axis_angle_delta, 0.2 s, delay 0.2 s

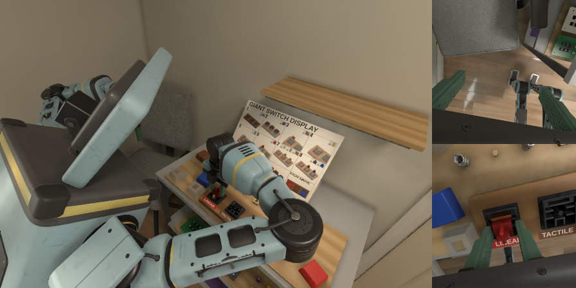R 442 -171 73, 0 0 -100, 0 -100 0, 35. L 383 309 122, 0 0 -100, 0 -100 0, 110. Base. Camera 58 -479 658, 61 52 -60, 67 -74 5

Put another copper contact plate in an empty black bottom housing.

right position: 1.5 -0.7 3.7; rotation: -0.12 0.99 -0.05 0.5; gripper: 4.0
left position: 0.0 0.0 0.0
base: 0.0 0.0 0.0
